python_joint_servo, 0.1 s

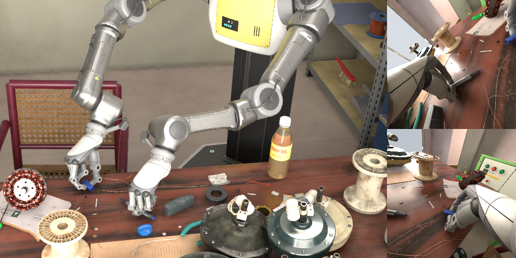R joints 91 20 -129 38 -81 18 -101, 886 -58 4, 23 32 -92, 94 -31 12, 1, tips 18 39 121, 19 63 123, 7 49 67, -11 47 60. L joints 58 10 -31 49 9 -60 36, 883 128 5, 12 8 -99, -99 0 -12, 0, tips 18 -39 122, 20 -60 124, 7 -48 67, -11 -47 60. Torso joints 613. Camera 1780 802 1018, -72 -42 -55, -53 85 4
right.servo_j([1.592, 0.351, -2.245, 0.657, -1.406, 0.308, -1.762])
right.gripper.move(0.001)
right.move_thumb(0.018, 0.039, 0.121)
right.move_index(0.019, 0.063, 0.123)
right.move_middle(0.007, 0.049, 0.067)
right.move_ring(-0.011, 0.047, 0.060)
left.servo_j([1.012, 0.181, -0.536, 0.862, 0.162, -1.046, 0.636])
left.gripper.move(0.000)
left.move_thumb(0.018, -0.039, 0.122)
left.move_index(0.020, -0.060, 0.124)
left.move_middle(0.007, -0.048, 0.067)
left.move_ring(-0.011, -0.047, 0.060)
torso.move(0.613)

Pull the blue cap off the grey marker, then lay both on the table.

right.gripper.move(0.000)
right.move_thumb(0.018, 0.040, 0.121)
right.move_index(0.019, 0.063, 0.122)
right.move_middle(0.007, 0.049, 0.068)
left.move_index(0.019, -0.060, 0.123)
